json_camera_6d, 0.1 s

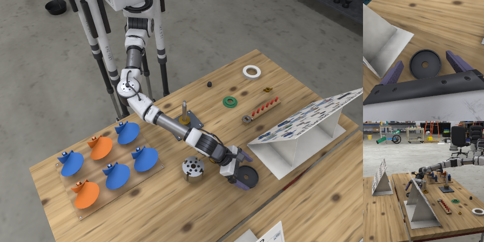R 254 201 962, 75 53 40, -27 80 -54, 110. Base. Camera 952, -1 -57 -82
{"arm": {"position": [0.254, 0.201, 0.962], "rotation": [0.607, -0.296, -0.737, -0.269, 0.797, -0.541], "gripper": 0.110}, "base": [0.000, 0.000, 0.000]}

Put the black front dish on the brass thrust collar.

{"arm": {"position": [0.255, 0.206, 0.971], "rotation": [0.602, -0.302, -0.739, -0.277, 0.789, -0.548], "gripper": 0.110}, "base": [0.000, 0.000, 0.000]}
